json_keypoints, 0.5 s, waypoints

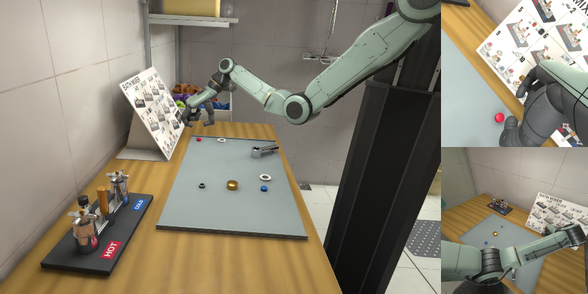R 194 -633 68, 1 0 -100, 87 -50 1, 25, tips 22 26 128, 23 86 130, 8 53 90, -13 48 79. Base. Camera 896 143 456, -67 -62 -41, -69 72 5
{"arm": {"points": [192.8, -633.4, 187.7, 174.2, -622.2, 67.5, 213.2, -644.4, 67.8], "thumb": [22.2, 25.6, 128.2], "index": [22.6, 86.4, 130.3], "middle": [8.0, 52.6, 89.5], "ring": [-13.3, 48.2, 79.4]}, "base": [0.0, 0.0, 0.000]}

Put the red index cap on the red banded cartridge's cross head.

{"arm": {"points": [191.4, -634.0, 168.2, 172.1, -623.1, 48.2, 210.9, -645.7, 48.3], "thumb": [22.2, 27.1, 128.2], "index": [22.6, 85.0, 130.3], "middle": [8.0, 52.9, 89.8], "ring": [-13.4, 47.9, 79.8]}, "base": [0.1, 0.0, 0.000]}
